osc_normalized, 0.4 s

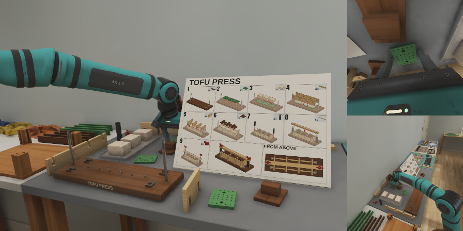R 877 -144 867, 33 9 -94, -26 97 1, 69. Base. Camera 126 -773 1185, 75 63 -22, 63 -77 -7

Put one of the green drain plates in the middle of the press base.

[-0.002, 0.001, -0.006, -0.012, -0.002, 0.000, 0.11, 0.000, 0.000, 0.000]
